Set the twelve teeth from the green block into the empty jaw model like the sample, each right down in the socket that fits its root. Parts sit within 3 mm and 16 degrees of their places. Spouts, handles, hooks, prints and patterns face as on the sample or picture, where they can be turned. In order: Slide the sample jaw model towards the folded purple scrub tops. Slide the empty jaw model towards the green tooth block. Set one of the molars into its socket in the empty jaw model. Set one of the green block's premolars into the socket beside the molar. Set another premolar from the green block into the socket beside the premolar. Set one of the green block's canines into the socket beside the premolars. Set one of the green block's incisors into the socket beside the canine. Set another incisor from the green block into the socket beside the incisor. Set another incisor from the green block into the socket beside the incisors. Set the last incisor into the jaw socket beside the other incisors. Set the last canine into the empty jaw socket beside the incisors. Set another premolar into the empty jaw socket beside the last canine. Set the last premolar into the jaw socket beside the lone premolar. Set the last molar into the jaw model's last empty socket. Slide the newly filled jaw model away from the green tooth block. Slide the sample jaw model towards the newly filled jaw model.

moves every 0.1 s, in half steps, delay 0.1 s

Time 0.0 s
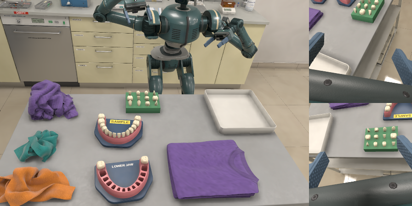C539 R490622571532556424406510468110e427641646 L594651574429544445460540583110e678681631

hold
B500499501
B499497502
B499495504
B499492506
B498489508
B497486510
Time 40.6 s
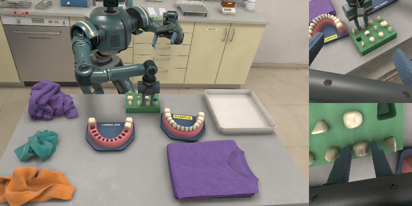C539 R505708504499600500600501508032e432658490 L523651569475544414419540543110e557680665

R500508500
hold
hold
R500500500500500500468
hold
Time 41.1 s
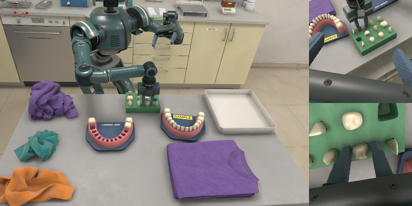C539 R505710504499600500600501509031e432658490 L523651569475544414419540543110e557680665

hold
hold
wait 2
R500484500
R500466500
R500442498
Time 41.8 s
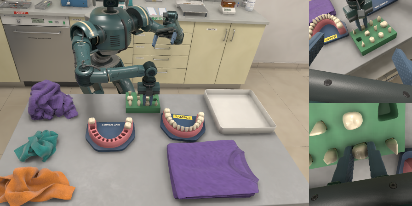C539 R505709504499600500600501509023e432658490 L523651569475544414419540543110e557680665

R496428492498502500500
R486426472498508500500
R474436446500514500500
R462458418502518500500
R456480402500522500500
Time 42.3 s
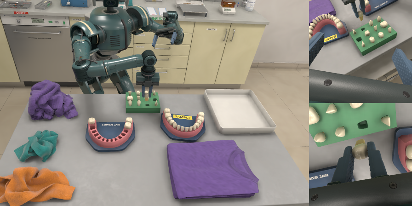C539 R502691498499600500600501503023e430650489 L523651569475544414419540543110e557680665

R452494394500526500500
R452498392500526498500
R452502390500526498500
R452504394498524500500
R454504400498522500500
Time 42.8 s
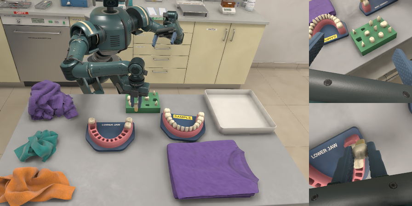C539 R489689470500600501598500480023e418649488 L523651569475544414419540543110e557680665

R462506412498520500500
R474506440498514500500
R486504468498508500500
R496502488
hold
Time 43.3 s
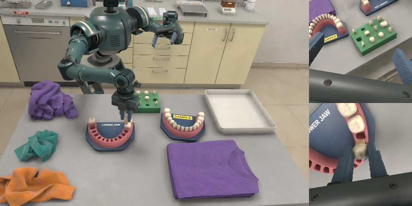C539 R480690451500600500594500465023e416649487 L523651569475544414419540543110e557680665

hold
R500500502
R500502502
R500510500504500502500
R500522500506500504500
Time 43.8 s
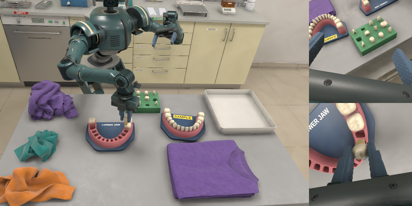C539 R480691450500600500594500465023e416649487 L523651569475544414419540543110e557680665

R500534500
R500542500502500502500
R500540500
R500536500
R500528500
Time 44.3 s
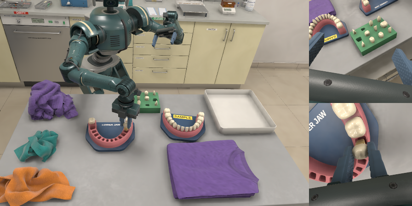C539 R480700451497600503594503465023e417652488 L523651569475544414419540543110e557680665

R500526500
R500520500
R500518500
R500512500
R500508500
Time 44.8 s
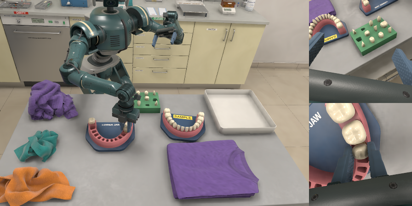C539 R480706450497600503594503465023e417655488 L523651569475544414419540543110e557680665

hold
hold
R500500500500500500510
R500500500500500500507
hold
R500500500
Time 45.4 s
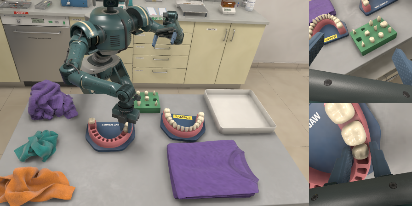C539 R480706451498600503594503465030e417655488 L523651569475544414419540543110e557680665

R500498500
R500480500
R500458502
R500440504
R502434510500504500503
R508452532500514500500
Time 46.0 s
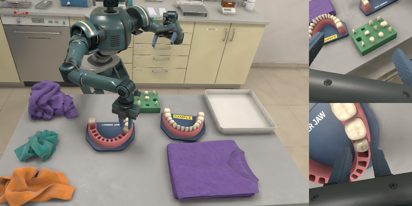C539 R480699451498600503594503465030e417652488 L523651569475544414419540543110e557680665

R516478558500524500500
R524496582500534500500
R528500598502542500500e490502500
R530500606502546500500
R532500608500546500500
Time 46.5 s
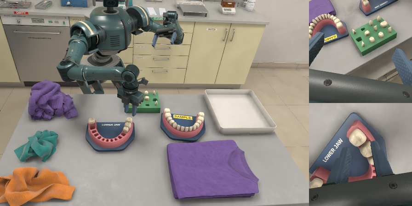C539 R485692468499600502582502443033e415651487 L523651569475544414419540543110e557680665

R532502608500546500500
R532502608500546500500
R530500606502546500500
R530500606502546500500
R530504606500546500500
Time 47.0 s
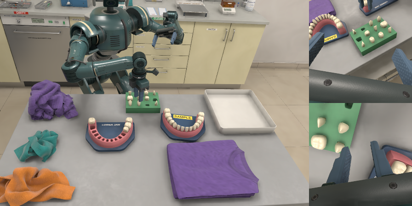C539 R494692496500600501552501415033e421652488 L523651569475544414419540543110e557680665

R530510606500546502500
R528522598500544502500
R526532584500538500500
R518534558500526500500
R508526530502514500500
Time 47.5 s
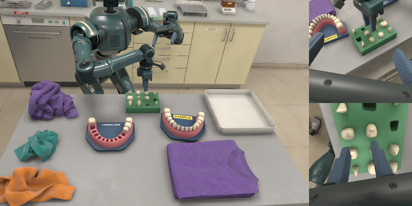C539 R502697523500600500515500401033e436654491 L523651569475544414419540543110e557680665

R504514512502506500500
hold
R500500500
hold
R500502500
R502510500
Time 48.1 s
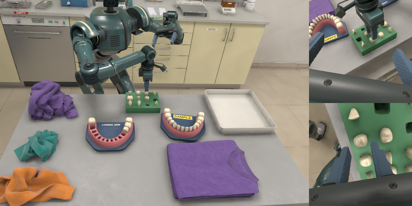C539 R503700527500600500508500400033e438656492 L523651569475544414419540543110e557680665

R502522500498502500500
R502532500
R502534500
R500528500
R500522498e498502500
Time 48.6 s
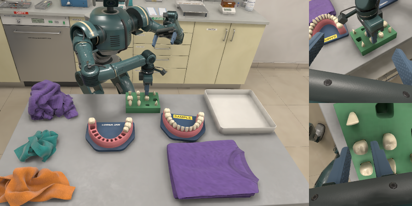C539 R504708527500600499508499400033e438660492 L523651569475544414419540543110e557680665

R500514498
R500506500
hold
R500502500
R500500500500500500467
R500500500
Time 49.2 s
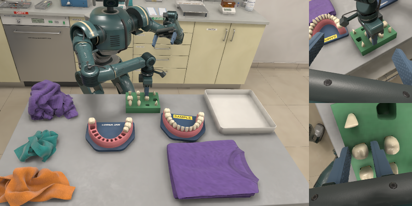C539 R504710527500600499508499400033e438660492 L523651569475544414419540543110e557680665

hold
hold
hold
hold
R500486500 Le504504494
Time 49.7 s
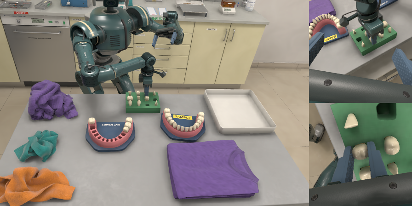C539 R504710527500600499508499400023e438660492 L523651569475544414419540543110e557680665

R500470500
R500448498
R498430494500498500500
R492424476500490502500
R484424454500484502500e474444490 Le500500498
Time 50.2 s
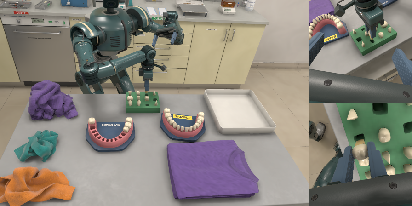C539 R504697526500600499509499400023e438656492 L523651569475544414419540543110e557681664

R478438428500476500500e454452486
R472458412500470498500e442472486
R470480402500468500500
R470494400498466500500
R470500400498466500500
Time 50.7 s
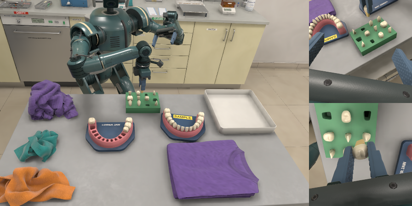C539 R497685504500600500533500406023e426647489 L523651569475544414419540543110e557681664

R470500398498466500500
R470500400500466500500
R470500400498464498500
R470500400498464498500
R470500400498466500500
